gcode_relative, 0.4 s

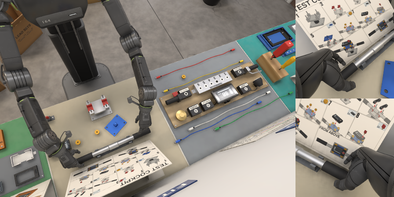R 684 -166 50, 0 36 -93, 100 -1 0, 32, tips 13 9 104, 12 69 105, 5 37 62, -8 34 55, -18 33 50. L 662 145 68, 1 -30 -95, -97 22 -8, 32, tips 13 -9 104, 13 -70 105, 6 -36 62, -9 -34 56, -18 -33 50. Base. Camera 866 8 1015, -32 25 -92, 43 90 9

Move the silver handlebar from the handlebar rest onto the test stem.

T2 G91 G1 X21.0 Y11.5 Z-18.4 A-3.4 B4.4 C8.1 S31.9
